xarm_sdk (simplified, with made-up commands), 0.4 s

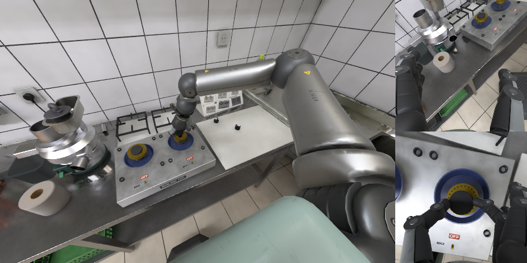R 605 -138 988, 37 9 -93, 30 -95 3, 35, tips 0 -27 144, 23 82 143, 0 26 146, -23 78 145. L 279 478 1159, 73 -46 -51, -65 -70 -30, 126, tips 0 76 145, 23 -74 147, 0 -74 147, -23 -74 147. Base. Head -24 45. Camera 127 -31 1472, 65 -28 -71, -40 -92 0
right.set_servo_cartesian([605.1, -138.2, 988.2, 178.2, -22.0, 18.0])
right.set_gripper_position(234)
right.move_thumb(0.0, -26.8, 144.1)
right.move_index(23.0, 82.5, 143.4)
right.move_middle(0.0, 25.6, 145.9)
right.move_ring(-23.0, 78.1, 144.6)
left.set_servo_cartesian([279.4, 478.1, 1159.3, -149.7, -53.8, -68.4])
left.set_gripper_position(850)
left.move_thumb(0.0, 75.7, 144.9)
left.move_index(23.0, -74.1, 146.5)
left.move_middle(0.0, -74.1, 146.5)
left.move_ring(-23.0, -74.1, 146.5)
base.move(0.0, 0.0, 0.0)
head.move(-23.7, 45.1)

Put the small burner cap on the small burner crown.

right.set_servo_cartesian([605.2, -140.7, 988.4, 178.2, -22.0, 17.9])
right.set_gripper_position(136)
right.move_thumb(0.0, 4.7, 129.6)
right.move_index(23.0, 82.1, 143.6)
right.move_middle(0.0, -21.1, 119.2)
right.move_ring(-23.0, 78.5, 144.5)
left.set_servo_cartesian([279.5, 477.9, 1159.3, -149.6, -53.7, -68.5])
